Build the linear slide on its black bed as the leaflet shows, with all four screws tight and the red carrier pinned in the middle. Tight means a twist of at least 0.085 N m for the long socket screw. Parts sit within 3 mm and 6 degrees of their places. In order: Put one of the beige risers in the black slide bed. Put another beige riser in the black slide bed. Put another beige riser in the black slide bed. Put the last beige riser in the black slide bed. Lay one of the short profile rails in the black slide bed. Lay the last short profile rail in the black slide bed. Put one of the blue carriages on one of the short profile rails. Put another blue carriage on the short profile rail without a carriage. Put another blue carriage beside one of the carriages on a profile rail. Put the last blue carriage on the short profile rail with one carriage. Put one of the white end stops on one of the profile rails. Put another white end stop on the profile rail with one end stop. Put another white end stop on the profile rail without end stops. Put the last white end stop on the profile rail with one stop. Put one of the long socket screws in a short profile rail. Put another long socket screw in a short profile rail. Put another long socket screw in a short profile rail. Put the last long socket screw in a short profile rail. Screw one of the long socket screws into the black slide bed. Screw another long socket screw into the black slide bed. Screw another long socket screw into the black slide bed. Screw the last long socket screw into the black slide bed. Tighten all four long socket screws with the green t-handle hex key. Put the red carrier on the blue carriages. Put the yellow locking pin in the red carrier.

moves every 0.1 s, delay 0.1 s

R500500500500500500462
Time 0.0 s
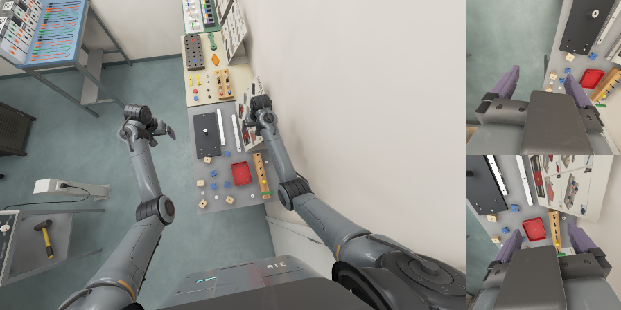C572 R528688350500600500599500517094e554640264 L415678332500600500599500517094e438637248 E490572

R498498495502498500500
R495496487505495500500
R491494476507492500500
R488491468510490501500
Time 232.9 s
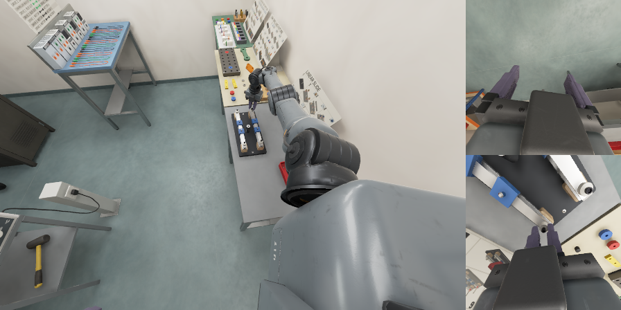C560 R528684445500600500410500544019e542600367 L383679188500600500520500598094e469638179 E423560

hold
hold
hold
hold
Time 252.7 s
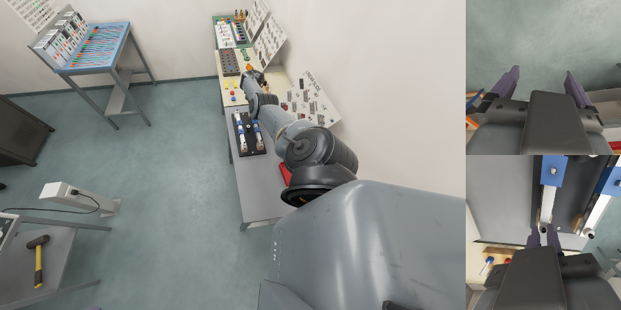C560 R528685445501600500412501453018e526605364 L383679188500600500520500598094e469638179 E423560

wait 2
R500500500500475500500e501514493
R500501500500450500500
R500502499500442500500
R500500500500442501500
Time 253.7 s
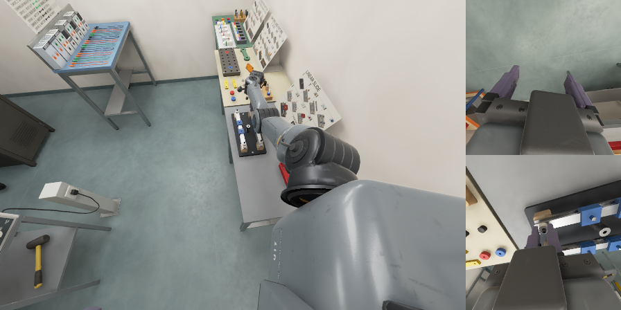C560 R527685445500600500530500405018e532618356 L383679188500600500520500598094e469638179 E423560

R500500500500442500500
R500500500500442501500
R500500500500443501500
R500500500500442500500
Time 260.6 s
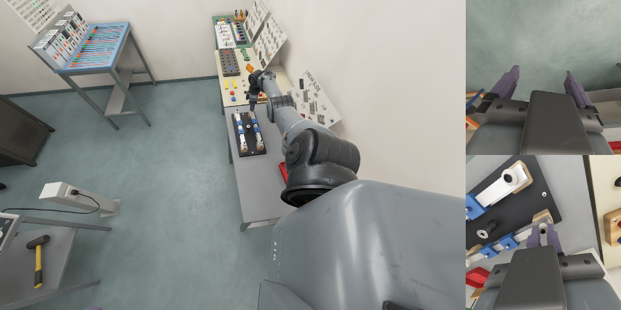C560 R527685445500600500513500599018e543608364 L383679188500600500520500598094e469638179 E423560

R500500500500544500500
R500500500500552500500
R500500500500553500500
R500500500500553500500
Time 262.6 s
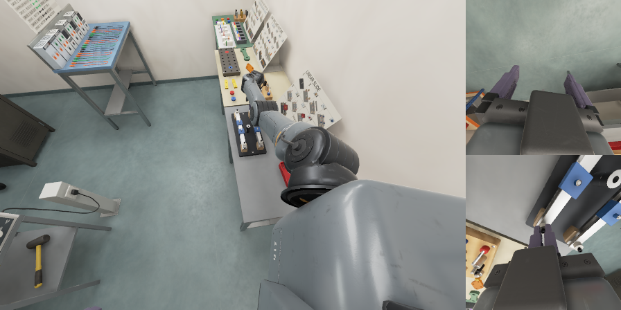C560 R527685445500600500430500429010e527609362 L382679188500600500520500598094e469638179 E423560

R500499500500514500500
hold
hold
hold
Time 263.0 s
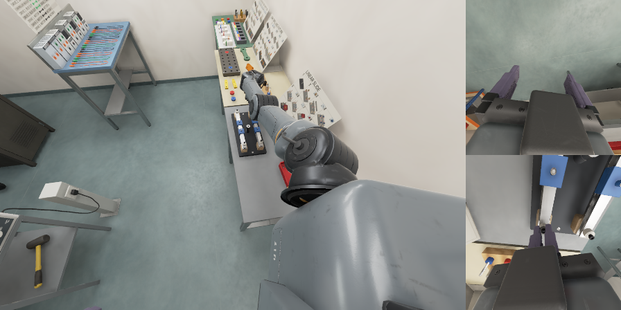C560 R527685445500600500411501453019e526606363 L383679188500600500520500598094e469638179 E423560

hold
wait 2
R500500500500500500482
hold
hold
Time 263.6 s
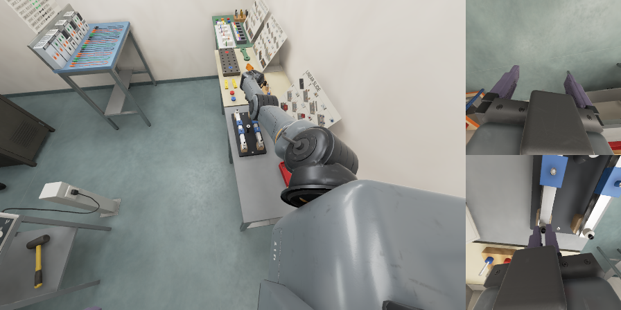C560 R528685445500600500412501453009e526606363 L383679188500600500520500598094e469638179 E423560

hold
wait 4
R500500500500504500500
R500500500500510500500
R500500500500514500500
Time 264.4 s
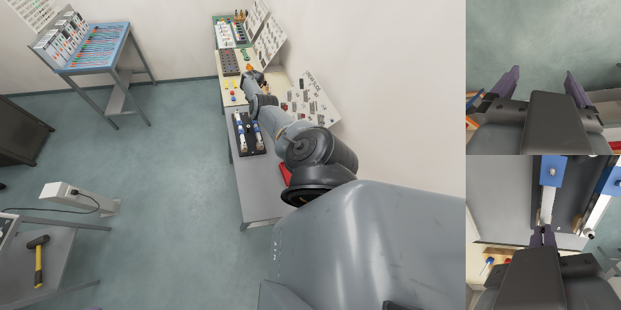C560 R528685445501600500410501457009e526605364 L383679188500600500520500598094e469638179 E423560

R500500500500515500500
R500500500500514500500
R500500500500511500500
R500500500500507500500
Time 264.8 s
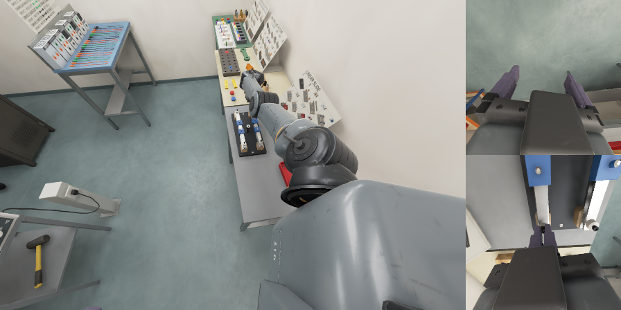C560 R528685445501600500403501477009e526603365 L383679188500600500520500598094e469638179 E423560

R500500499500506500500
R500500499500505500500
R500500500500505500500
R500500500500505500500
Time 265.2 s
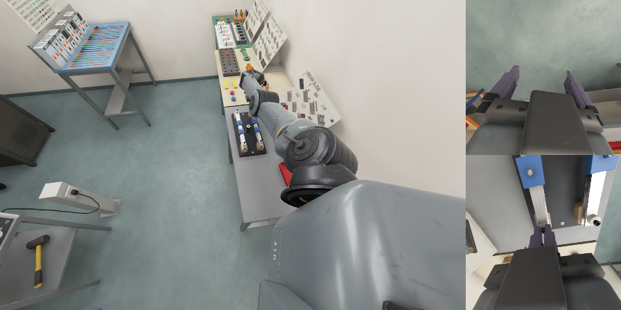C560 R528685445501600500401501485009e526602365 L383679188500600500520500598094e469638179 E423560

R500500500500505500500
R500500500500505500500
R500500500500505500500
R500500500500505500500
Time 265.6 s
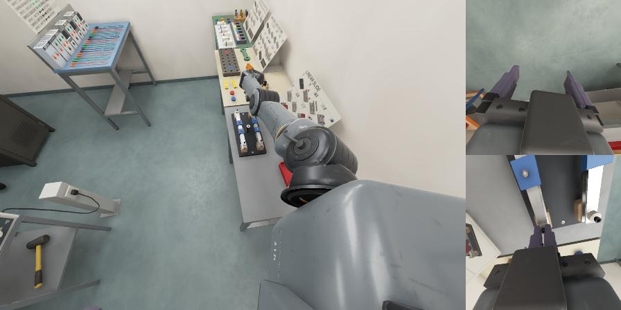C560 R528685445501600500400501493009e526602365 L383679188500600500520500598094e469638179 E423560

R500500500500506500500
R500500500500506500500
R500500500500505500500
R500500500500507500500
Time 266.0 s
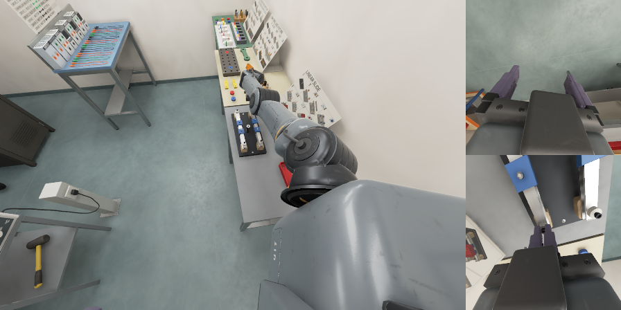C560 R528685445501600500400501500009e526601365 L383679188500600500520500598094e469638179 E423560

R500500500500512500500
R500500500500514500500
R500500500500511500500
R500500500500506500500
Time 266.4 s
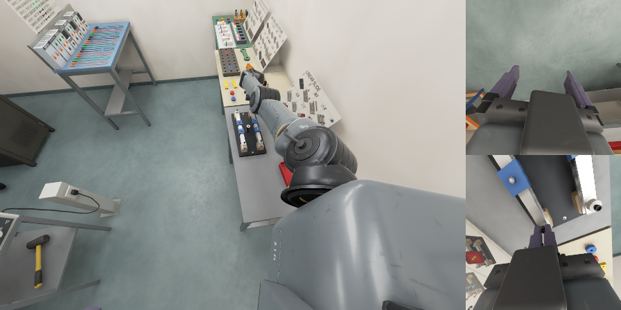C560 R528685445501600500401501516009e526600366 L383679188500600500520500598094e469638179 E423560

hold
hold
R500500500500500500514
R500500500500500500507
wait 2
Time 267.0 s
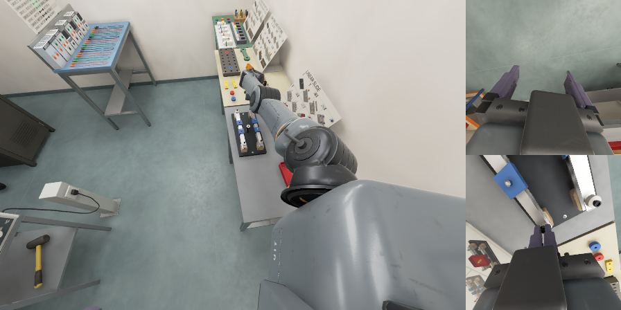C560 R528685445501600500402501521009e526599366 L383679188500600500520500598094e469638179 E423560

hold
hold
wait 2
R500500500500487500500
R500500500500465500500
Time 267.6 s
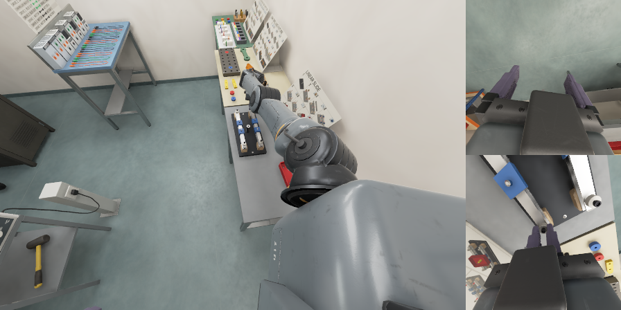C560 R528685445501600500402501519016e526600366 L383679188500600500520500598094e469638179 E423560

R500500499500450500500
R500500499500445500500
R501501500500445500500
R501501500500458500500
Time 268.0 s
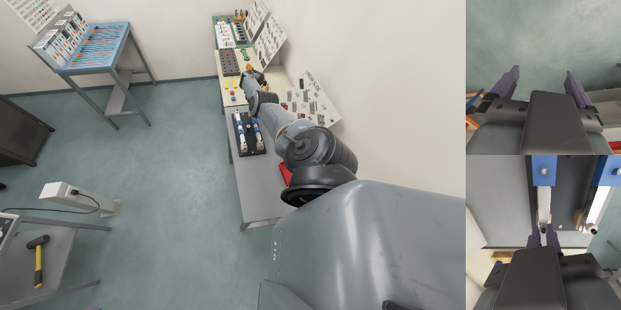C560 R528685445501600501410501456016e526604364 L383679188500600500520500598094e469638179 E423560

R500500500500480500500
hold
hold
hold
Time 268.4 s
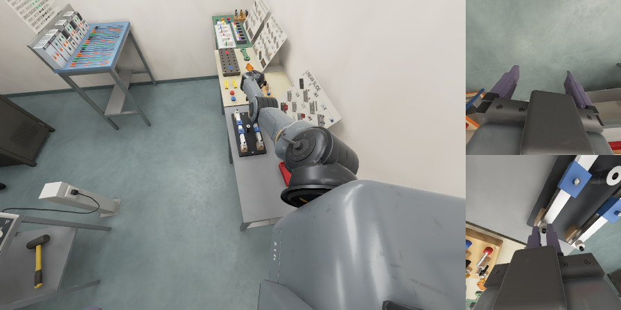C560 R528685445500600501434501425016e526607362 L382679188500600500520500598094e469638179 E423560

hold
R500500500500500500484
hold
hold
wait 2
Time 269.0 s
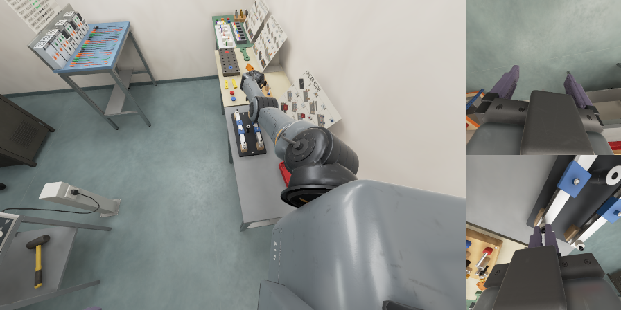C560 R528685445500600501434501425009e526607362 L382679188500600500520500598094e469638179 E423560

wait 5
R501500500
hold
hold
R501500500500507499500
R500500500500519500500
R500500500500526500500
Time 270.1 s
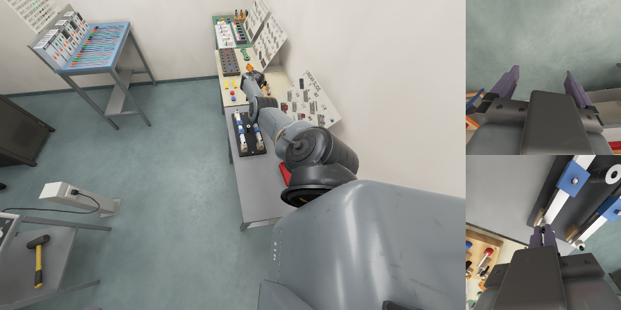C560 R528685445501600501431501428009e526607362 L382679188500600500520500598094e469638179 E423560

R500500500500528500500
R500500500500527500500
R500499500500517500500
hold
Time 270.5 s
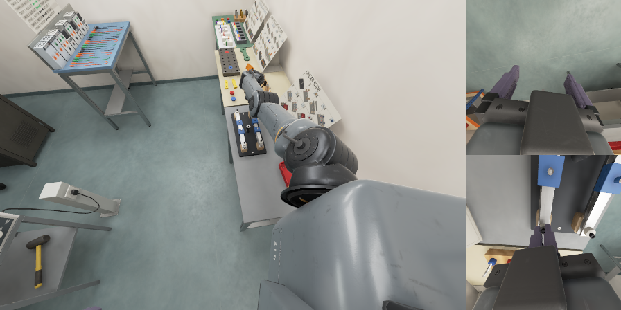C560 R528685445501600500407501464009e526602365 L383679188500600500520500598094e469638179 E423560

hold
R500499500500500500514
R500499500500500500507
hold
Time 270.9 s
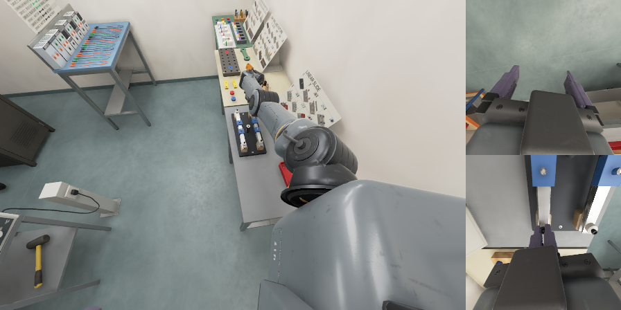C560 R528685445501600501406501466013e526602365 L383679188500600500520500598094e469638179 E423560

hold
hold
hold
hold
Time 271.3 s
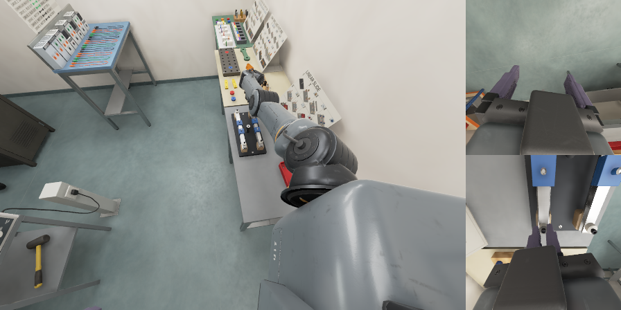C560 R528685445501600501406501466016e526602365 L383679188500600500520500598094e469638179 E423560

hold
hold
R500500500500500500484
hold
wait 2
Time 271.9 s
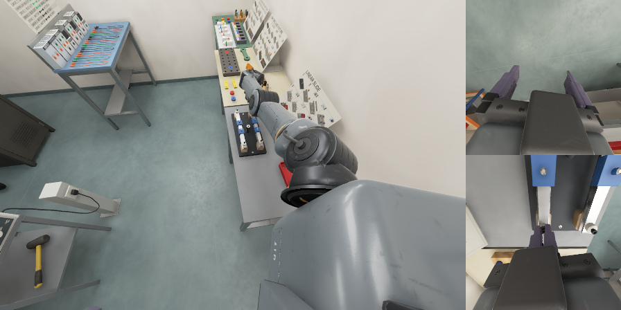C560 R528685445501600500406501466008e526602365 L383679188500600500520500598094e469638179 E423560

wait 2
R500501500500517500500
R500501500500531500500e501498501
R500501500500522500500
hold
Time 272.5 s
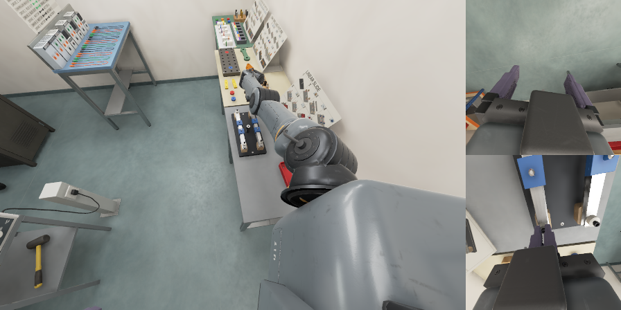C560 R528685445500600500401500489009e526601365 L383679188500600500520500598094e469638179 E423560

R500501500500502500500
hold
hold
R500501500501516500500
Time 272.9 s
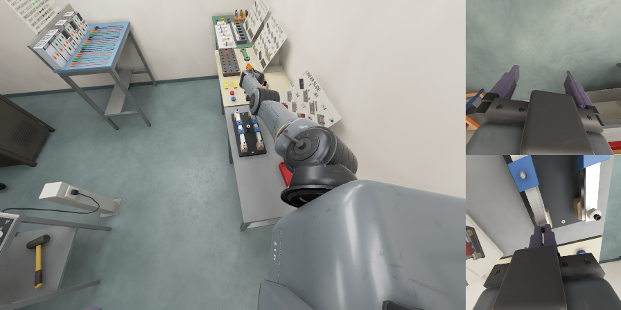C560 R528685445500600500400500496009e526601365 L383679188500600500520500598094e469638179 E423560

R500501500501530500500
R500501500500522500500
R500501500500508500500
hold
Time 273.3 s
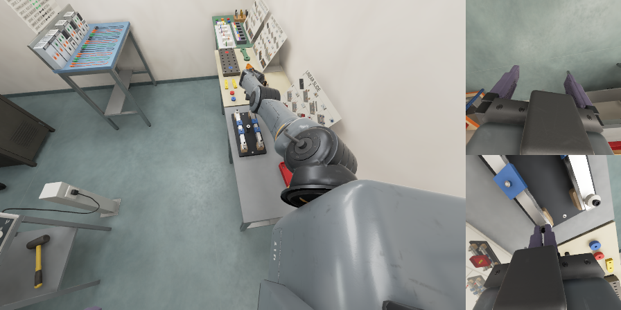C560 R528685445500600500403500525009e526599366 L383679188500600500520500598094e469638179 E423560

hold
R500501499500499500514
R500501499500499500509
hold
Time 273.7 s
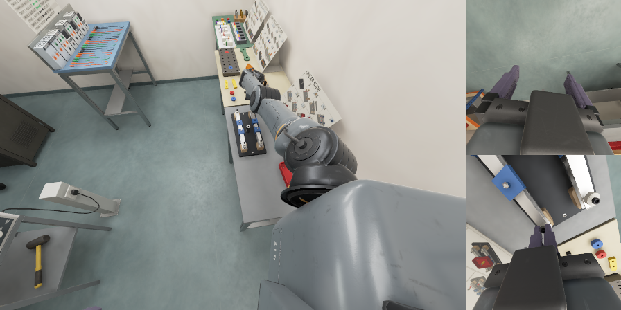C560 R528685445500600501403500525009e526600366 L383679188500600500520500598094e469638179 E423560

hold
hold
hold
R500500501500489500500
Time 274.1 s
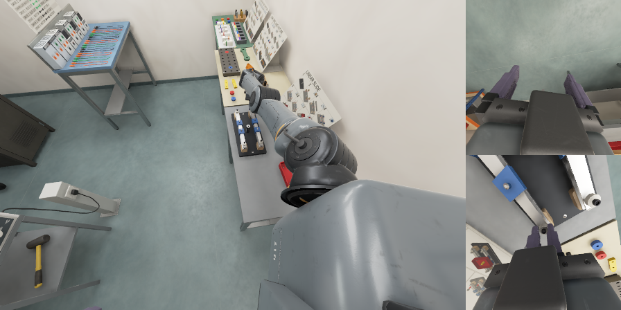C560 R528685445500600501403500525018e526600366 L383679188500600500520500598094e469638179 E423560

R500500500500470500500e499508497
R500500500500458499500
R500501500500454499500e499514493
R500500500500453500500
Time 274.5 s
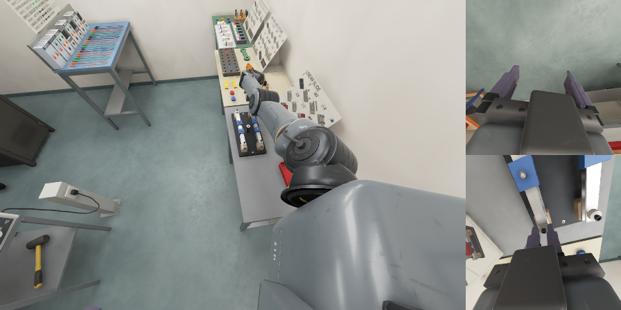C560 R528685445501600501402501478018e526604364 L383679188500600500520500598094e469638179 E423560

R500500500499453500500
R500501500500454500500e504518492
R500500500500454500500
R500501499500453500500
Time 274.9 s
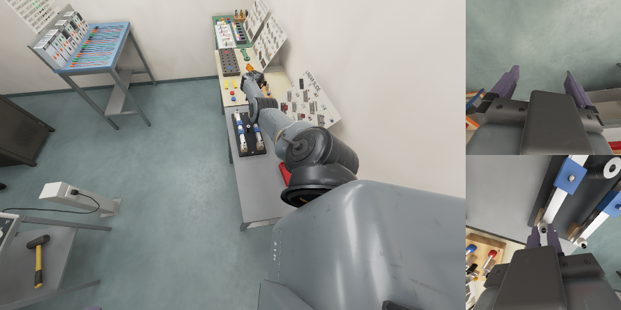C560 R528686445500600501441501419018e527612360 L383679188500600500520500598094e469639179 E423560

R500500501500453500500
R500500500500465500500
R500500500500484500500
R500501500500496500500
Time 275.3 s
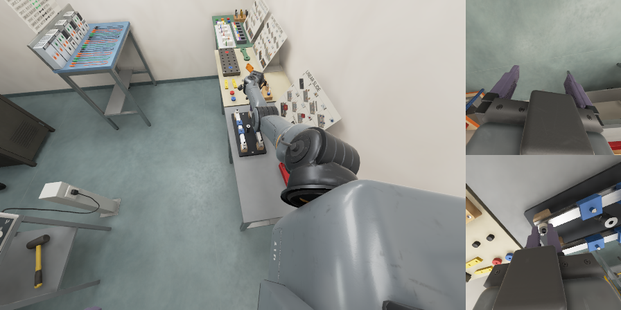C560 R528685445501600501496501400018e529616358 L383679188500600500520500598094e469638179 E423560

hold
hold
R500500500500501500482
hold
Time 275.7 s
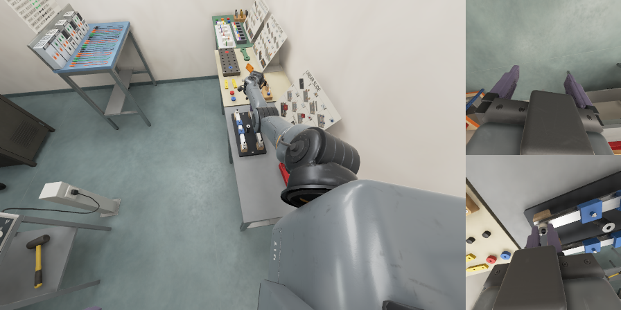C560 R528685445501600501497501400018e529616358 L383679188500600500520500598094e469638179 E423560

R500500500500500500500
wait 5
R500500500
hold
hold
R500500500500503500500
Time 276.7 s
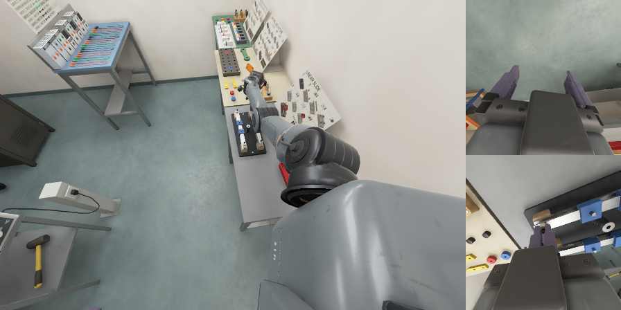C560 R528685445501600501497501400009e529616358 L383679188500600500520500598094e469638179 E423560

R500500500500510500500
R500500500500514500500
R500500500500515500500
R500500500500514500500
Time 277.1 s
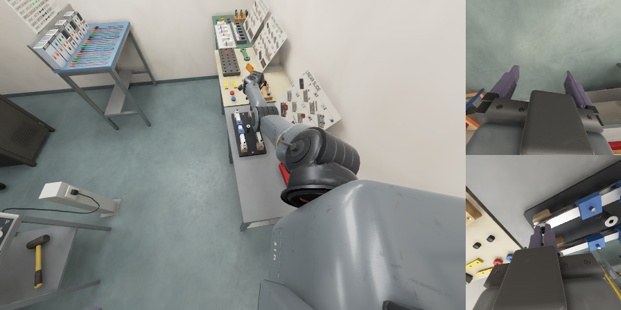C560 R528685445501600501485501401009e529615359 L383679188500600500520500598094e469638179 E423560

R500500500500511500500
R500500500500507500500
R500500500500505500500
R500500500500505500500
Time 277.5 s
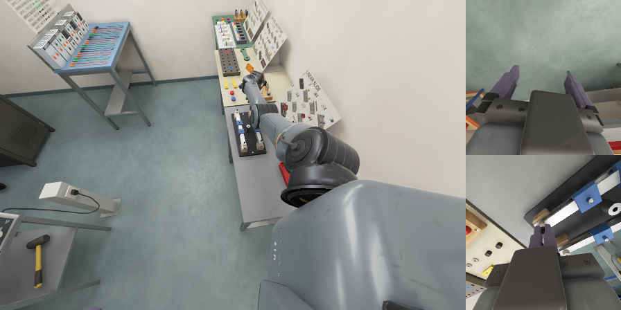C560 R528685445501600501468501405009e528613360 L383679188500600500520500598094e469638179 E423560

R500500500500498500500
hold
hold
hold
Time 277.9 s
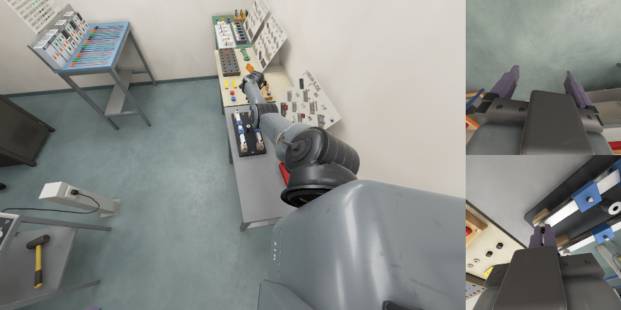C560 R528685445501600501469501405009e528613360 L383679188500600500520500598094e469638179 E423560

hold
R500500500500500500515
R500500500500500500508
hold
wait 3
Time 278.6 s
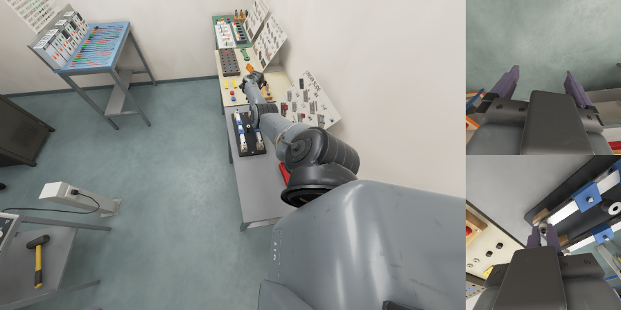C560 R528685445501600501469501405017e528613360 L383679188500600500520500598094e469638179 E423560

hold
R500500500500499500500
R500500500500498500500
hold
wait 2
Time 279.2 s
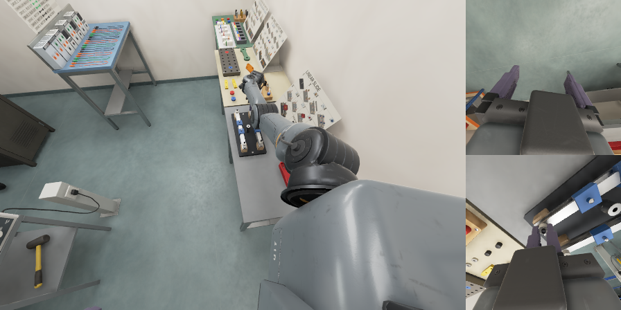C560 R528685445501600501470501405017e528613359 L383679188500600500520500598094e469638179 E423560

hold
hold
R500500500500500500483
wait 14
R500500500500502500500
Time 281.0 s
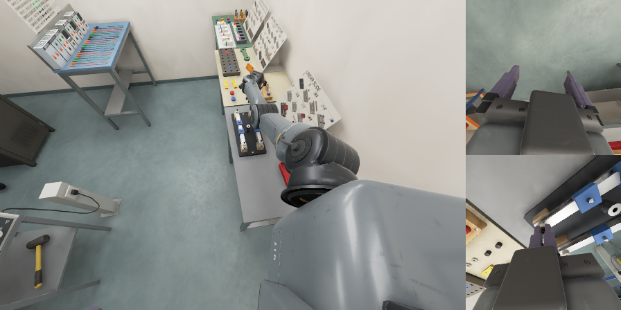C560 R528685445501600501470501405009e528613359 L383679188500600500520500598094e469638179 E423560

R500500500500507500500
R500500500500510500500
R500500500500509500500
R500500500500506500500
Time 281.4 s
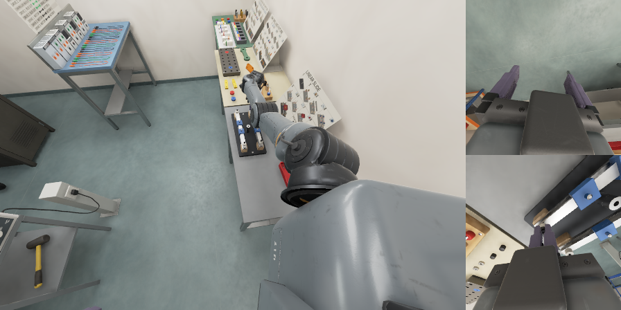C560 R528685445501600500461501408009e527612360 L383679188500600500520500598094e469638179 E423560

R500500500500505500500
R500500500500504500500
R500500500500504500500
R500500500500504500500
